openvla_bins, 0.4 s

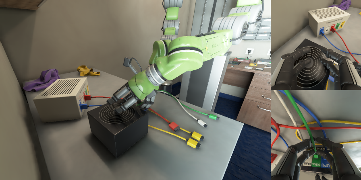R 13 71 532, -38 91 16, 67 39 -63, 0, tips 18 -8 146, 18 8 147, -18 8 143, -18 -9 143. L -63 39 420, -74 50 46, 28 -40 87, 28, tips 19 21 147, 18 -22 146, -18 -21 147, -18 22 147. Base. Camera 325, -2 -91 -41

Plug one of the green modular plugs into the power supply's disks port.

124 129 124 128 128 128 0 128 128 128 128 128 128 128 128 128 128 128 128 129 127 129 128 128 128 57 128 128 128 128 128 128 128 127 128 128 128 128 128 128 128
